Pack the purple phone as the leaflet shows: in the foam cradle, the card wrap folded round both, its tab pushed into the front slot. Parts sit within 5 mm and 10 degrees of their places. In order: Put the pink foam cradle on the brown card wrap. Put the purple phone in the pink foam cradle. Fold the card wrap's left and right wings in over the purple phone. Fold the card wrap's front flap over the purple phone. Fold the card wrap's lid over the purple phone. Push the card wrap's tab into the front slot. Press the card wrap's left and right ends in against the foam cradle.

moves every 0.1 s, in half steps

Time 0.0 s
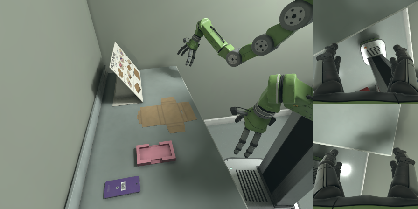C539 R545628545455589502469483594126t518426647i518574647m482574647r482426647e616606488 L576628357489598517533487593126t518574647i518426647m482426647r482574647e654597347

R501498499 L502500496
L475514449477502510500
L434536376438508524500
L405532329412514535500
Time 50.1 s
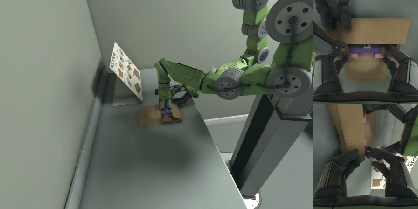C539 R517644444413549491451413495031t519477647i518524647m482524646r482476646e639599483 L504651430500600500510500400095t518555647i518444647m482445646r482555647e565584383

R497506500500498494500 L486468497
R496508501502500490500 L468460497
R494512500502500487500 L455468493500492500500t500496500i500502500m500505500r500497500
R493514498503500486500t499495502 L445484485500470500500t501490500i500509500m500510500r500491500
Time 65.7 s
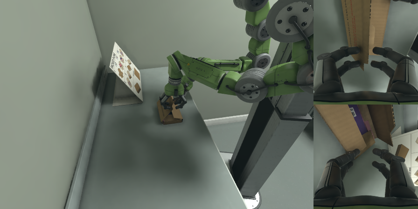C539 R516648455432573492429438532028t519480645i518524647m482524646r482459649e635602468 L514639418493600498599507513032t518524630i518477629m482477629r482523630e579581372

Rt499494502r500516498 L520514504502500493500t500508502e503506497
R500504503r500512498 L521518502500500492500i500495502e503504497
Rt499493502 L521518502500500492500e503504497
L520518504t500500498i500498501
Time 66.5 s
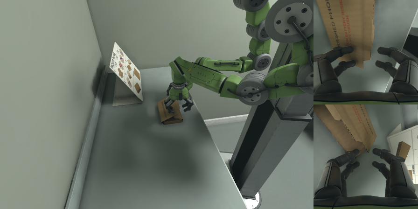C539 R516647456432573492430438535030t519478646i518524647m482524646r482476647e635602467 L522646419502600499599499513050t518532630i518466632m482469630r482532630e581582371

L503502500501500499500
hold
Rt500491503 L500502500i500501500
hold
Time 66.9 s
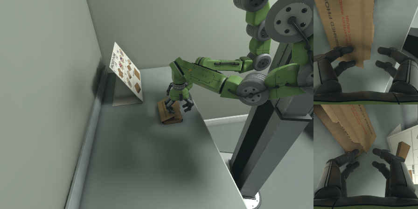C539 R516647456432573492430438535030t518478646i518524647m482524646r482476647e635602467 L522646419502600500599498513050t518532630i518466632m482469630r482532630e581582371

R508508503t500497501i500498499m500499500r500502499 L500502500500498492500
R521508508t500503499i500492498m500493498r500508498 L501506501502496476500
R531508507506494500500t500508498i500485496m500486496r500514496 L501510501504496463500i500501500
R530506500511486503500t500513495i500478492m500478492r500521492 L501514501507498458500
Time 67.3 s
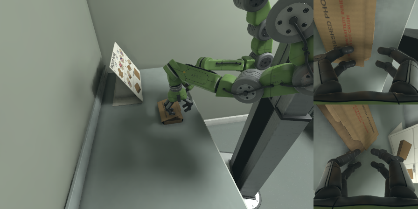C539 R519648457432573492429438534019t519482645i518517645m482518645r482483645e639600467 L523648419517599502598483515050t518532630i518467632m482469630r482532630e575581374

R524504491518478508500t500514495i500479492m500479492r500521492 L500514500506500459500
R523502487521474508500t500494503i500510504m500509504r500490504 L499514499504500466500
R524504475525470510500r500486506 L499510499504500478500
R517504454533464515500
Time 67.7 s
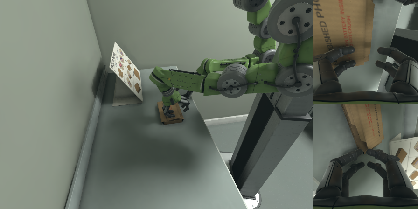C539 R524649454430571490429431511014t519484646i518514645m482514645r482486645e644597470 L522650419539592506591460514048t518532630i518469631m482469630r482532630e564578379

R508508444531468515500 Li500498502
R492512456517482509500
R483512475506494503500 Li500497502
R488506490 Li500497502
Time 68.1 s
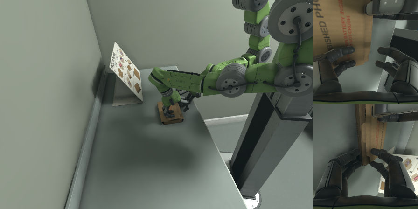C539 R523651445426567490434426490023t519480647i518520647m482519646r482481646e640598480 L522650419540591506590460514048t518532630i518468631m482469630r482532630e564578379

Li500497503
hold
Li500496503
Li500496503
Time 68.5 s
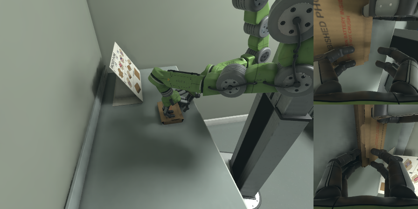C539 R523651445427567490434426490023t519480647i518520647m482520646r482480647e640599480 L522649419540592506591460513048t518532630i518468632m482469630r482532630e564578379

Li500496503
R501498499
Li500495503
hold
hold
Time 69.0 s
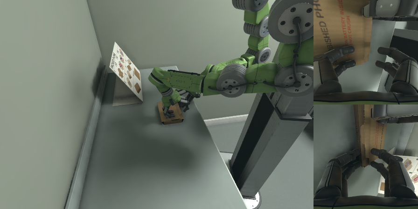C539 R523651445427567489434426490023t519480647i518520647m482520646r482480647e640598480 L522649419540592506591460513049t518532630i518468632m482469630r482532630e564578379

hold
L483494508499502496500t500495500i500503499m500505500r500495500
L458482517t500490500i500509498m500510500r500490500
L434480528500502494500t500489500i500510498m500512500r500488500
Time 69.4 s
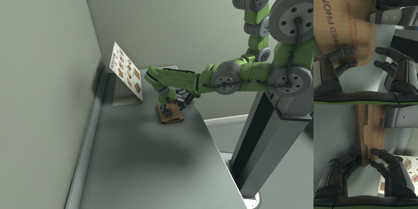C539 R523651445426567490434426490024t519480647i518520647m482520646r482480647e640599480 L517647421542591506590458513036t518525630i518473631m482475630r482526630e559577381

L424488535500502494500t500491500i500511499m500506500r500493500
L421494541t500499500i500505500m500505500r500495500
Re500498500 L423500541500500497500t500501500i500504500r500497500e416486542
Re499496499 L432510538t500500501e421496541
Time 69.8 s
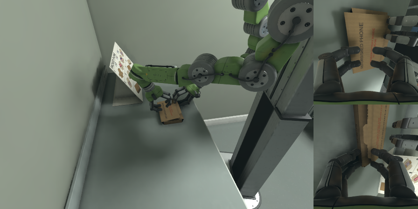C539 R523651445427567490434426490024t519480647i518520647m482520646r482480647e640598480 L501647430547588505587453512025t518521630i518481630m482481630r482519630e541572391

Re499494499 L438518533501500499500t500497500e426496535
L454530524501498499500t500499499i500503499m500503499r500497499
L468536513503498500500t500497497i500507497m500507497r500493497
L488534505t500499500i500501500m500501500r500499500
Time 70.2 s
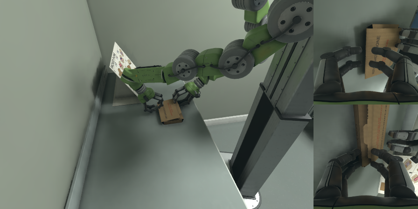C539 R523651445427567490434426490024t519480647i518520647m482520646r482480647e639598480 L493653434549587506586450512017t518518629i518486629m482486629r482514629e527570397

L504526502i500498501m500498501r500502501
R499500496500502500500 L521514502m500496502r500504502
R493500495 L527504502
R490500495500502500500m500501501 L527500502498500504500
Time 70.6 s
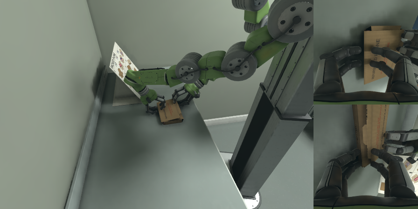C539 R522651445427567490433426491024t519480647i518520647m482520646r482480647e639598480 L496656435548588506587452512020t518518630i518483630m482482630r482517630e529573397

R490500495 L527498502498500507500
R492500497 L525498501498500513500
R492500497m500499500 L523500501498500518500t500500501
R496502498t500499500m500499499 L516502499498500524500
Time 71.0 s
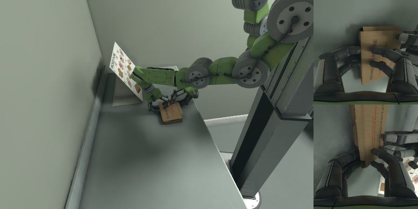C539 R520652445427567490433426491023t518481647i518520647m482521647r482480646e637599479 L500655435538592505592462513021t518518630i518481630m482482630r482517630e539578394

L510504499496500525500r500501501
L504504499496502517500i500501500
R499500499 Lm500501500
Lr500502501
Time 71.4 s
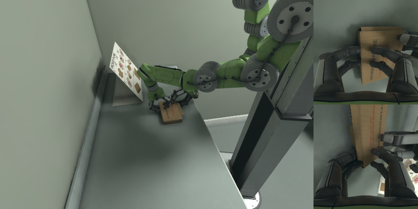C539 R520652445427567490433426491024t518480647i518520647m482520646r482480646e637599479 L500655435528596503595472513021t518518630i518481631m482481631r482517630e546581392

hold
Li500502500
Lt500501502r500502502
R501500499
R508500500501498499500
R517500501502496496500 Li500502499
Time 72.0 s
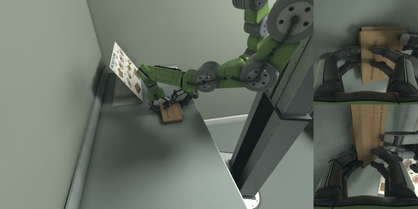C539 R521652445427568490433426491024t518480647i518520647m482520646r482480647e637599479 L500655435528596504595471513021t518518631i518482631m482482631r482518630e546581392

R530498503500498492500 L503506497
R534494501500500489500
R528484495502500487500 Lt500500501
R516472488502500487500
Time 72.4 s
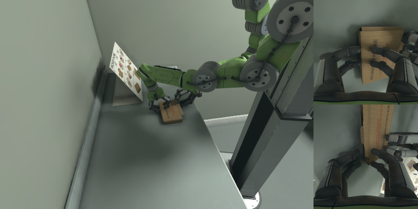C539 R527651445432573490428431489024t518480647i518520647m482520646r482480647e640597481 L500655435528596504595471513021t518518631i518482631m482482631r482518631e546581392

R502470482502500487500
R491472481502500487500
R492482488
R497492494
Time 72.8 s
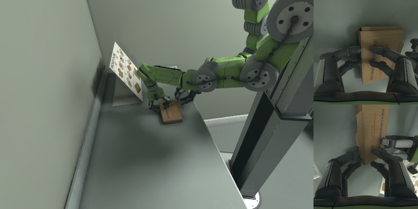C539 R526645442438578491423437489024t518480647i518520647m482520646r482480647e635599481 L500655435529596504595471513021t518519631i518482631m482482631r482518631e546581392

hold
Li500501499
R499500499 Lt500499502
R485500498 Lr500501502
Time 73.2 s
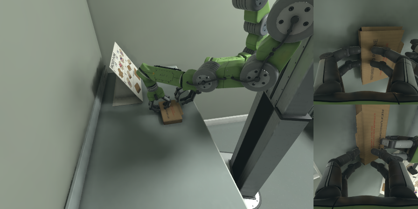C539 R526646442438578491423437489024t518480647i518520647m482520646r482480647e634599480 L500655435529596503595471513020t518518631i518482631m482482631r482518631e546581392

R472500496500498500500
R478504496 L503506494500498500500t500499501
R492510497 L503506494500496500500r500501501
R501514499
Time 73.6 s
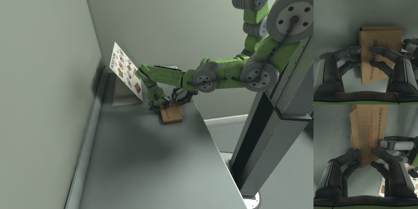C539 R522647441438578490423438488024t518480646i518520647m482520646r482480647e631601478 L500655435528596505595471514020t518518631i518482630m482482631r482518631e546581392

R504512499500500503500
R504514499 L504506496499498499500
R506516500501500504500 L503506494499498496500
R506518500500500506500 L502504496499500490500r500501500
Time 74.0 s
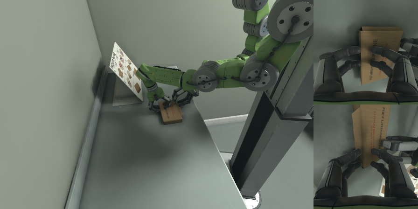C539 R523649441436576490424435488020t518484645i518520647m482520646r482480647e632600478 L500655435530595505594469515020t518518631i518482630m482482631r482518631e546581392

R506518500500500508500t500495502 L502502496501500486500t500501500
Rt500493503 L502500496504500483500t500500499
R501504499500500503500t500492503 L502498496504500483500r500499499
R500496497
